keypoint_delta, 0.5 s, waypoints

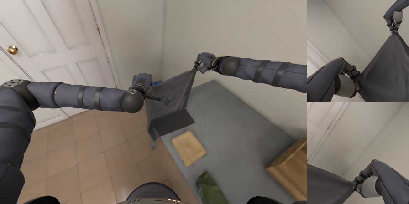R 235 387 570, -13 88 45, -24 -47 85, 0, tips 13 41 125, 20 50 125, 4 50 126, -13 47 122, -28 49 109. L -23 397 423, 7 86 50, -12 50 -86, 0, tips 15 -44 122, 22 -56 125, 4 -55 124, -13 -51 122, -28 -53 109. Base. Head 0 50. Camera 714, 0 77 64, 100 0 0

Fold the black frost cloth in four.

R482543535499502499496497507t504519493i499489496m501494497r500500500l500501500 L482543536495497505493497505t502491496i499507497m500502499r500500500l500500500 B500500500
